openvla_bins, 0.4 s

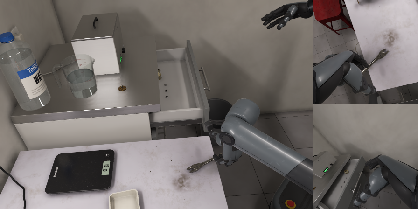R 462 -323 1081, -77 59 22, -11 -47 88, 96, tips 17 -13 122, 29 106 124, 6 107 125, -18 107 121. L 201 145 919, -24 6 97, -28 -96 -1, 61, tips 17 -3 124, 26 -78 125, 6 -83 125, -16 -83 121. Camera 768, -8 -77 -63

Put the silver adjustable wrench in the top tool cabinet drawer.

128 128 128 128 128 128 255 128 128 128 128 128 128 128 128 128 128 128 128 154 148 133 168 99 125 93 128 116 128 128 132 128 128 134 128 129 135 128
